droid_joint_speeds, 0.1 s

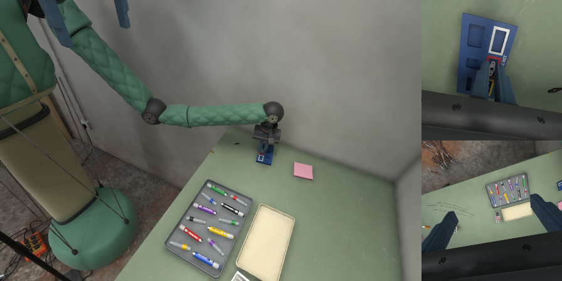R joints 109 25 -84 108 -70 98 -95, 640 56 616, 0 0 -100, 0 100 0, 110. L joints 34 10 20 68 -3 -102 82, 864 539 23, 0 0 -100, -97 -26 0, 9. Torso joints 889. Camera 1030 -190 745, -38 62 -69, 84 54 2

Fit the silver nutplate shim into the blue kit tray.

[0.00, 0.00, 0.00, 0.00, 0.00, 0.00, 0.00, 0.00, 0.00, 0.00, 0.00, 0.00, 0.00, 0.00, 0.00, 0.86, 0.000]
